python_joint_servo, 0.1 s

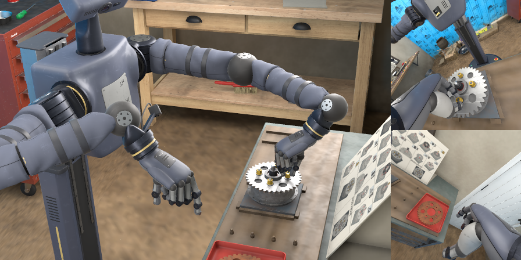R joints 119 81 -100 127 78 -76 48, 460 -324 1102, 0 0 -100, 100 0 0, 56, tips 15 -1 125, 15 95 126, 6 44 74, -10 40 65, -22 39 59. L joints 88 7 -94 33 125 -106 -121, 588 83 970, 0 -2 -100, 87 49 -1, 1, tips 15 -35 124, 17 -58 125, 7 -44 65, -10 -41 58, -21 -40 53. Torso joints 695. Base. Camera 938 -1208 1826, -38 79 -48, 91 42 -4
right.servo_j([2.083, 1.408, -1.753, 2.216, 1.356, -1.333, 0.836])
right.gripper.move(0.056)
right.move_thumb(0.015, -0.001, 0.125)
right.move_index(0.015, 0.095, 0.126)
right.move_middle(0.006, 0.044, 0.074)
right.move_ring(-0.010, 0.040, 0.065)
right.move_little(-0.022, 0.039, 0.059)
left.servo_j([1.538, 0.114, -1.638, 0.571, 2.174, -1.859, -2.107])
left.gripper.move(0.001)
left.move_thumb(0.015, -0.035, 0.124)
left.move_index(0.017, -0.058, 0.125)
left.move_middle(0.007, -0.044, 0.065)
left.move_ring(-0.010, -0.041, 0.058)
left.move_little(-0.021, -0.040, 0.053)
torso.move(0.695)
base.move(0.000, 0.000, 0.000)

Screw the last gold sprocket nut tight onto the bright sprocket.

right.servo_j([2.084, 1.407, -1.752, 2.217, 1.357, -1.334, 0.838])
right.move_index(0.015, 0.096, 0.126)
right.move_middle(0.006, 0.044, 0.073)
right.move_ring(-0.010, 0.040, 0.066)
right.move_little(-0.021, 0.038, 0.059)
left.servo_j([1.543, -0.005, -1.670, 0.402, 2.091, -1.990, -2.352])
left.gripper.move(0.000)
left.move_thumb(0.016, -0.049, 0.119)
left.move_index(0.018, -0.043, 0.120)
left.move_middle(0.007, -0.044, 0.063)
left.move_ring(-0.010, -0.042, 0.057)
left.move_little(-0.021, -0.041, 0.051)
